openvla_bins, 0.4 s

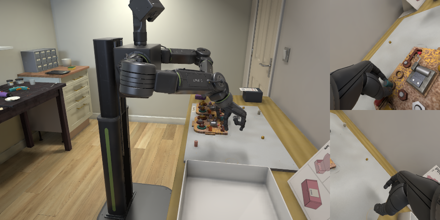R 264 69 870, 0 94 35, 100 -1 2, 27, tips 13 12 105, 13 67 105, 6 36 63, -8 34 55, -18 32 50. L 298 39 1195, 0 94 34, -92 -14 38, 6, tips 12 -27 104, 13 -54 105, 5 -38 52, -9 -35 47, -18 -35 43. Base. Camera 1314, 0 -94 -35

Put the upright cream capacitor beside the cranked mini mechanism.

128 128 128 128 128 128 87 128 128 128 128 128 128 128 128 128 128 128 128 128 128 128 164 97 139 128 128 128 49 128 133 128 128 124 128 128 129 134 128 128 131 128 130 131 128 128 128
